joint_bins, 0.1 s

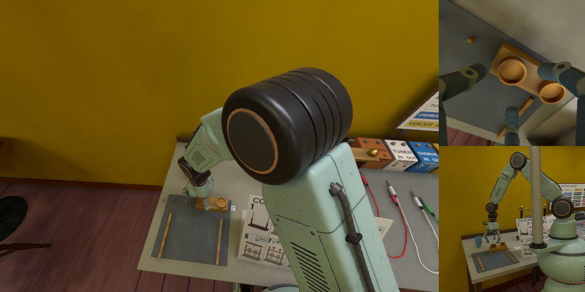R joints -43 35 112 -12 28 143, 316 314 837, 1 0 -100, 1 -100 0, 66, tips 0 -41 147, 36 20 146, -35 21 146. Torso joints 273. Base. Head 6 52. Camera 47 218 1516, 61 6 -79, 10 -99 0

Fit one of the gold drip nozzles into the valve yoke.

128 131 127 127 126 129 103 128 130 128 127 127 128 130 127 128 128 128 128 128 128 128
